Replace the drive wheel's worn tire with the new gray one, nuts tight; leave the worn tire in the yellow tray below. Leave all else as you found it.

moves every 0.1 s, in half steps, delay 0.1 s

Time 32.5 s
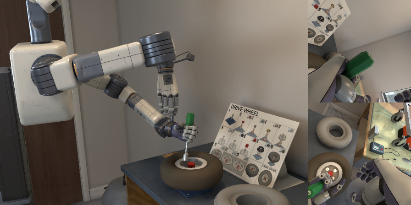C513 R509588606496594534510534407039t515519625i521574626m504574626r488574622l472576609e498524534 L524611608491472405403481515013t515493624i520465571m505465569r490466562l480467560e446580695

Le517478496
Le524468494
Le527466492
Le528466489
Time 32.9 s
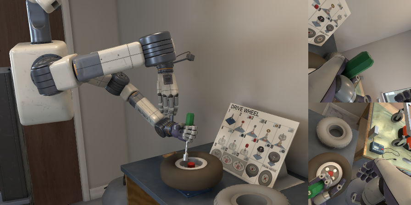C513 R509588606496594534510534407039t515519625i521574626m504574626r488574622l472576609e498524534 L524611608491472405403481515013t515493624i520465571m505465569r490466562l480467560e450575694

Le526468486
L498506501498498500500
L494516500496494501500
L492522498496494501500
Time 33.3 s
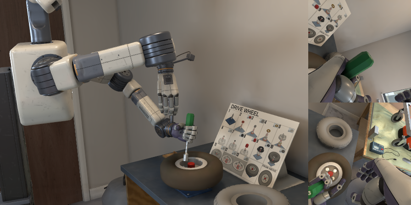C513 R509588606496594534510534407039t515519625i521574626m504574626r488574622l472576609e498524534 L523613608492470405403481514013t515493624i520465571m505465569r490466562l480467560e452572692

L493520496
L497516495
L500512498
L500508500
